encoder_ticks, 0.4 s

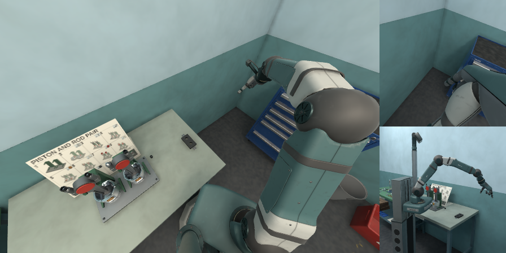R joints -14 27 85 35 45, 679 185 366, -3 43 -90, 91 -36 -20, 72, tips 15 -12 123, 15 105 124, 7 43 74. Torso joints 701. Base. Head 26 55. Camera 4 205 842, 51 25 -82, 44 -90 0
1894,2356,3014,2450,2558,72,15,-12,123,15,105,124,7,43,74,701,0,0,2048,2348,2675

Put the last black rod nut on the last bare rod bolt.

1892,2355,3015,2450,2559,72,15,-12,123,15,105,123,7,43,74,701,0,0,2198,2348,2675
